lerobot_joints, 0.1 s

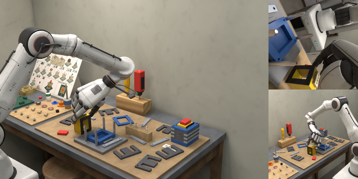R joints 13 32 87 -30 136 103, 515 2 885, 1 58 -81, -100 3 1, 52, tips 21 16 177, 22 117 178, 9 62 105, -14 57 93, -30 56 84. Torso joints 407. Base. Camera -415 -1049 1496, 73 59 -33, 62 -78 -2
{"j1.pos": 13.0, "j2.pos": 32.5, "j3.pos": 86.7, "j4.pos": -30.2, "j5.pos": 135.9, "j6.pos": 103.5, "grip.pos": 38, "thumb_x.pos": 21.1, "thumb_y.pos": 15.7, "thumb_z.pos": 176.7, "index_x.pos": 21.6, "index_y.pos": 116.8, "index_z.pos": 178.2, "middle_x.pos": 8.8, "middle_y.pos": 61.6, "middle_z.pos": 105.0, "ring_x.pos": -14.1, "ring_y.pos": 57.3, "ring_z.pos": 93.4, "little_x.pos": -30.1, "little_y.pos": 55.6, "little_z.pos": 84.3, "t1.pos": 407.0, "forward.pos": 0.0, "left.pos": 0.0, "turn_left.pos": 0.0}

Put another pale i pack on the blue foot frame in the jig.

{"j1.pos": 12.9, "j2.pos": 30.8, "j3.pos": 84.9, "j4.pos": -34.4, "j5.pos": 142.1, "j6.pos": 100.2, "grip.pos": 38, "thumb_x.pos": 20.3, "thumb_y.pos": 15.0, "thumb_z.pos": 176.6, "index_x.pos": 21.4, "index_y.pos": 117.3, "index_z.pos": 178.1, "middle_x.pos": 8.8, "middle_y.pos": 61.7, "middle_z.pos": 104.7, "ring_x.pos": -14.1, "ring_y.pos": 57.3, "ring_z.pos": 94.0, "little_x.pos": -29.5, "little_y.pos": 55.5, "little_z.pos": 84.6, "t1.pos": 407.0, "forward.pos": 0.1, "left.pos": 0.0, "turn_left.pos": 0.0}
